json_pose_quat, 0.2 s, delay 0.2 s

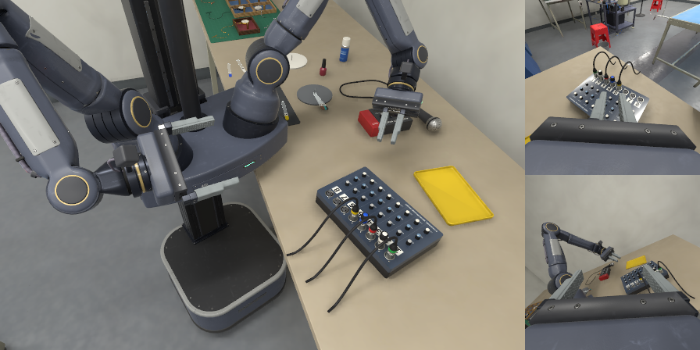R 361 -104 375, 14 99 -7, 90 -16 -41, 110. L 392 334 213, 47 -71 -52, -86 -49 -12, 21. Base. Camera 760 -275 768, -58 37 -73, 56 83 -2
{"right": {"position": [0.361, -0.104, 0.375], "rotation": [0.545, -0.641, -0.353, -0.410], "gripper": 0.110}, "left": {"position": [0.392, 0.334, 0.213], "rotation": [0.202, 0.737, -0.464, 0.448], "gripper": 0.021}, "base": [0.000, 0.000, 0.000]}

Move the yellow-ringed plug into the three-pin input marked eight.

{"right": {"position": [0.362, -0.103, 0.375]}, "left": {"position": [0.425, 0.309, 0.191], "rotation": [0.243, 0.695, -0.576, 0.355]}}
